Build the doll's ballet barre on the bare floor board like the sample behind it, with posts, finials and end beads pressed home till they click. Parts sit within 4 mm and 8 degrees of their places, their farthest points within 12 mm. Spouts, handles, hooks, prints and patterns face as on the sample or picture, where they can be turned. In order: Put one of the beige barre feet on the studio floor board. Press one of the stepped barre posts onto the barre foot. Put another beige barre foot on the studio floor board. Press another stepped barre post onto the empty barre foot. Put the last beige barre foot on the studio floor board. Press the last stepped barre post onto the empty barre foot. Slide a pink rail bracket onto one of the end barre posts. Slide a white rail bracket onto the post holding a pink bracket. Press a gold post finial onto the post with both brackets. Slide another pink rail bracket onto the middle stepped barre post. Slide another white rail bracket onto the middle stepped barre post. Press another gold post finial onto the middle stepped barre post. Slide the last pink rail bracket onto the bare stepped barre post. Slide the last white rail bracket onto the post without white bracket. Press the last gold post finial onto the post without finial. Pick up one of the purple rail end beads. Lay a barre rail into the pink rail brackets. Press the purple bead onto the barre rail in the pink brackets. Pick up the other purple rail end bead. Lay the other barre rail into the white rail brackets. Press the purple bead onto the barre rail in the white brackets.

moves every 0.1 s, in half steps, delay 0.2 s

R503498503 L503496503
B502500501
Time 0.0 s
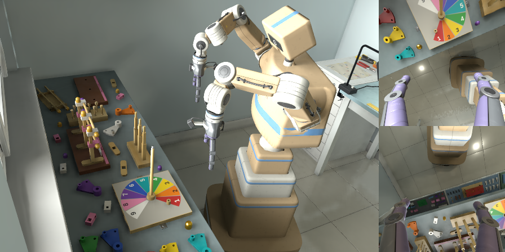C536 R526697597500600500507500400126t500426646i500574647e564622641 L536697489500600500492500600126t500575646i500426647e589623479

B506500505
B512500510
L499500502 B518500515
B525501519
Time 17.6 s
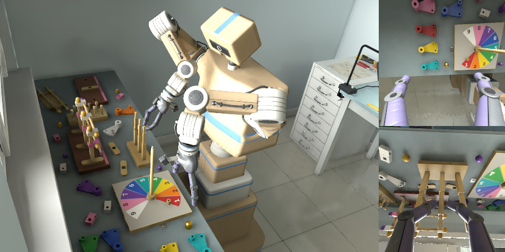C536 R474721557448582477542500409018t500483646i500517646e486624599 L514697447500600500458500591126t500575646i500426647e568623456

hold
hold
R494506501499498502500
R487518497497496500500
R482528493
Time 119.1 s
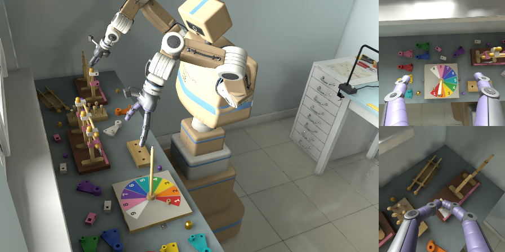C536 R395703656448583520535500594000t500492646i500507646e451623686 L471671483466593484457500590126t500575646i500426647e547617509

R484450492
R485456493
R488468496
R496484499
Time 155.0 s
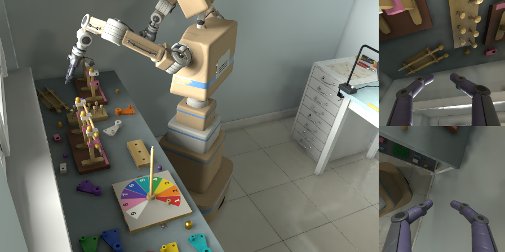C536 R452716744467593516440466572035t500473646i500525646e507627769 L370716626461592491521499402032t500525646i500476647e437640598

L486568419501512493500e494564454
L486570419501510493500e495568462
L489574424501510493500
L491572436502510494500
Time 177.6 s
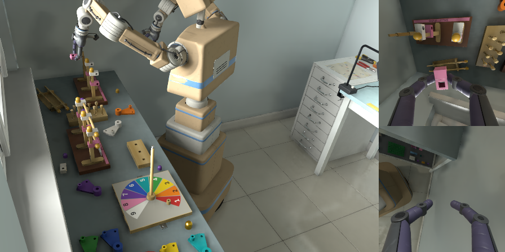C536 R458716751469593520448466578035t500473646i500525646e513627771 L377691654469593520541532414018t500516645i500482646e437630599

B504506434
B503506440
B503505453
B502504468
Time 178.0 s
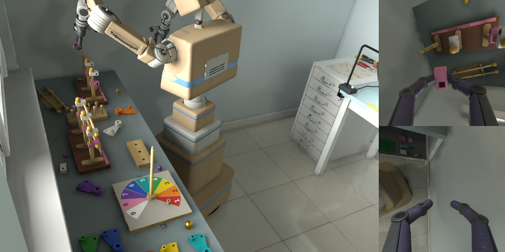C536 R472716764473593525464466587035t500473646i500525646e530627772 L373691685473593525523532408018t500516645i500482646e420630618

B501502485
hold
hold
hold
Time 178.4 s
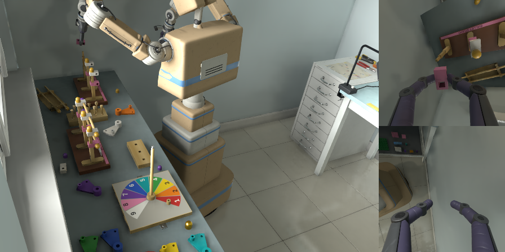C536 R478716768475593528472466590035t500473646i500525646e538627771 L373691697475593527515532406018t500516645i500482646e413630629

hold
L503508513497500495500
L503522525491500485500
L501538540485500477500
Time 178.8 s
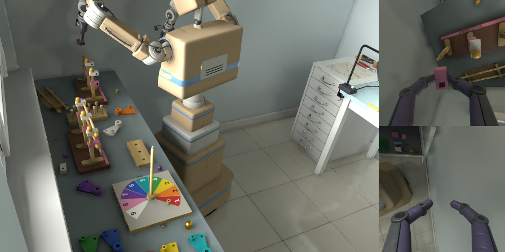C536 R478716768475593528471466590035t500473646i500525646e538627771 L373691697476593527516532406018t500516645i500482646e413630629

L502546548483498473500
L504540542486498479500
L504528529491500485500
L503510515495500493500
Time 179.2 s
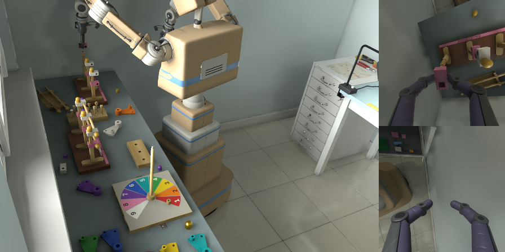C536 R478716768475593527471466590035t500473646i500525646e538627771 L373700706492598517521518404018t500516645i500482646e414632649

hold
L504498498
hold
hold
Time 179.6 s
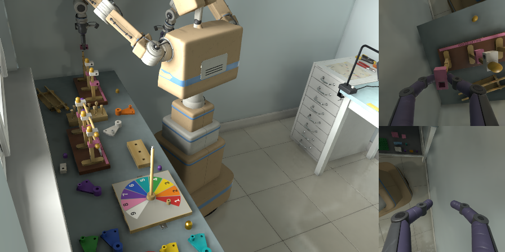C536 R478716768475593528471466590035t500473646i500525646e538626771 L373703709497599513521514403018t500516645i500482646e417636662

L506504499499490502500
L507510501497482500500
L506508499497484500500
L506502499497490500500
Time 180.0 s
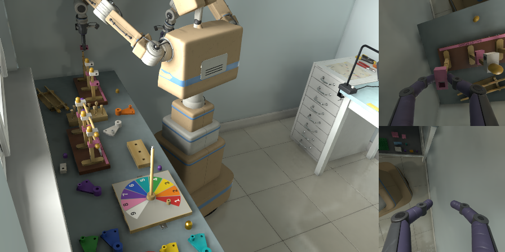C536 R478716768475593527471466590035t500473646i500525646e538627771 L373704709496599513526513404018t500516645i500482646e417636661

hold
hold
L504498498
hold
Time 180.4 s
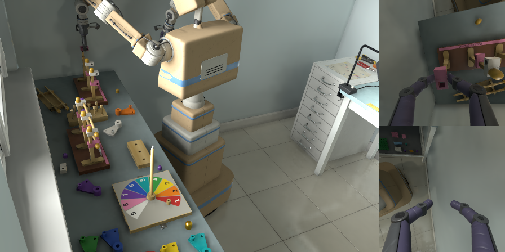C536 R478716768475593527471466590035t500473646i500525646e538627771 L373705709495599511532512406018t500516645i500482646e417637663

L504500498
L506506499495498496500
L506510499492496494500e517516545
L506516502
L504522498
L504528495
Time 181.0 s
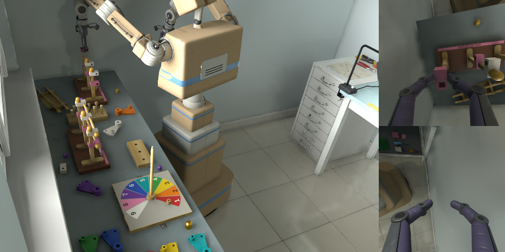C536 R478716768475593528471466590035t500473646i500525646e538627771 L373706709498600508533508406018t500516645i500482646e419639668

L505530497
L506528499
L506528499
L504540498
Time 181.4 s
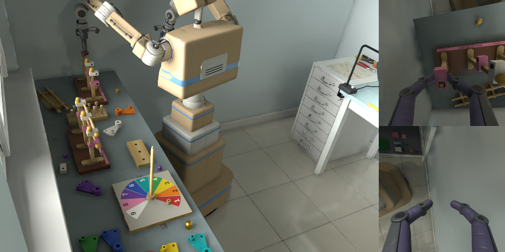C536 R478716768475593527471466590035t500473646i500525646e538627771 L373712709498600507534507406018t500516645i500482646e416641666

L505552497
L505552497
L504538498
L504526498
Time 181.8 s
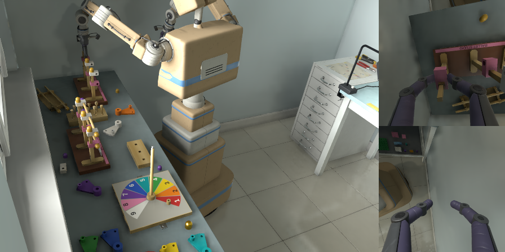C536 R478716768475593527471466590035t500473646i500525646e538627771 L373722709498600507534507406018t500516645i500482646e413645664

L504518498
hold
L506500499
hold
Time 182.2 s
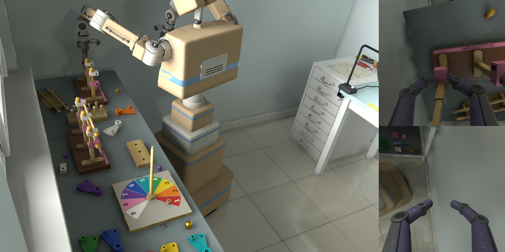C536 R478716768475593527471466590035t500473646i500525646e538626771 L373729709498600507534508406018t500516645i500482646e411649662

hold
L504496498t500484493i500524490
Lt500494498i500509497
Lt500501500i500499500
L506494499t500503500i500497500
L510484500t500505500i500496500
L516474503t500509500i500493500
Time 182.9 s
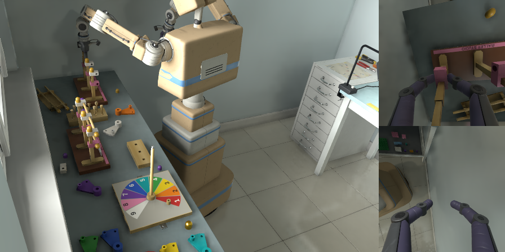C536 R478716768475593527471466590035t500473646i500525646e538627771 L373729709498600507534508406020t500517646i500481646e411649662

L526460503
L541452507i500496500
L560454512
L573462518e514466496
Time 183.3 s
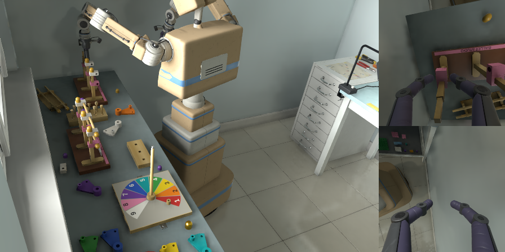C536 R478716768475593527471466590035t500473646i500525646e538627771 L376724710498600507534508406034t500526646i500475646e412646661

L563474515e513474500
L545484511e509488505
L523494506
hold
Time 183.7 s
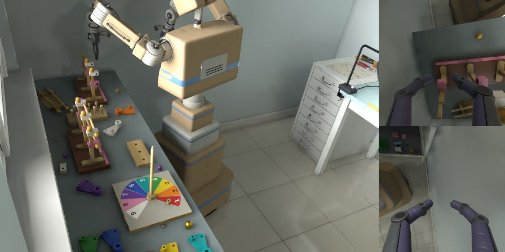C536 R478716768475593527471466590035t500473646i500525646e538627771 L389716713497600507534508406037t500527646i500473646e414638658

L504496498
L504496498
hold
B495502500
B487504500
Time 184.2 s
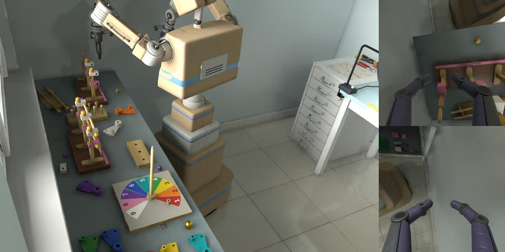C536 R478716768475593527471466590035t500473646i500525646e538627771 L391716714498600507534508406037t500527646i500473646e414638659

B478507500
B469510500
B461512500
B454514501
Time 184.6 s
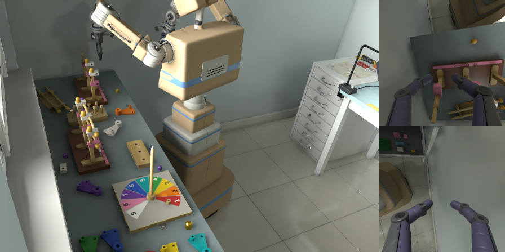C536 R480716763475593527471466590035t500473646i500525646e540626766 L393716709498600507534507406038t500527646i500473646e416638653

B447517501
B441519501
B438520501
B435521501
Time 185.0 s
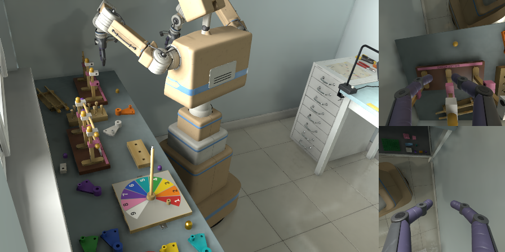C536 R490716742475593527471466590035t500473646i500525646e552626741 L403716687498600507534507406038t500527646i500473646e428638629

B433521501
B433521501
B435521501
B439520501
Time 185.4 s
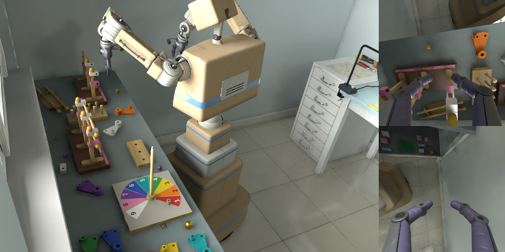C536 R502716715475593527471466589035t500473646i500525646e564627715 L416716660498600507534508406038t500527646i500473646e441638602

B442518501
B447517501
B454515501
B460513500
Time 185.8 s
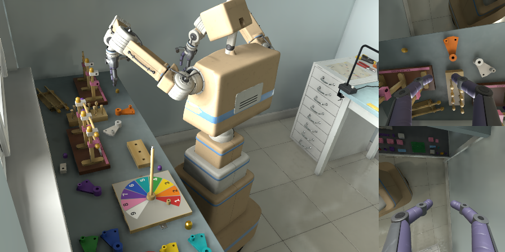C536 R512716692475593527471466589035t500473646i500525646e572627696 L426716638498600507534508406038t500527646i500473646e449638583

B469509500
B479506501
B488504501
hold
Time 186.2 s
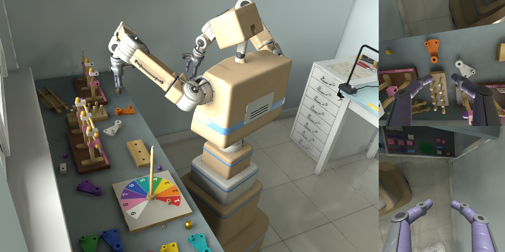C536 R521716675475593527471466589035t500473646i500525646e581627678 L435716620498600508535508406038t500527646i500473646e458639565

hold
hold
hold
hold
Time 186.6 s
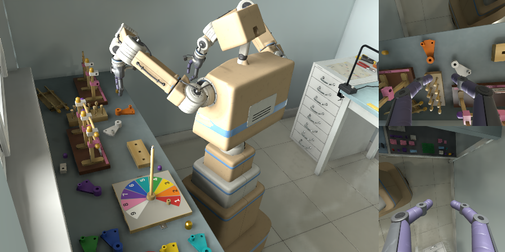C536 R521716673475593527470466589035t500473646i500525646e581627677 L435716618498600507535508406038t500527646i500473646e459639564

hold
hold
L491486485502496501500t500499500
L477474468503492503500t500497499i500504499
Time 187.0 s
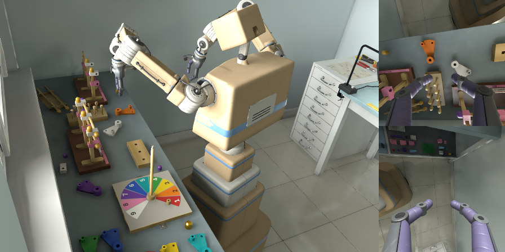C536 R521716673475593527470466589035t500473646i500525646e581627677 L435716618498600507535508407038t500527646i500473646e459638563

L460466454506488502500t500500501i500500501
L446464446509484502500t500497499i500506499
L437464438510480503500t500501501i500499501
L431464433509476505500
